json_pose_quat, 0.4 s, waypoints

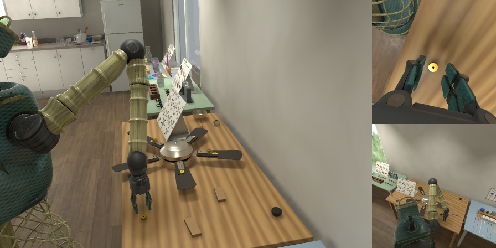R 311 -507 827, 0 1 -100, 85 -53 0, 46. Base. Camera -517 -1375 1708, 75 54 -39, 58 -82 -4
{"arm": {"position": [0.311, -0.507, 0.827], "rotation": [0.005, -0.875, -0.483, -0.005], "gripper": 0.046}, "base": [0.000, 0.000, 0.000]}

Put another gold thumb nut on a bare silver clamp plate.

{"arm": {"position": [0.306, -0.514, 0.780], "rotation": [0.002, -0.867, -0.498, -0.003]}}
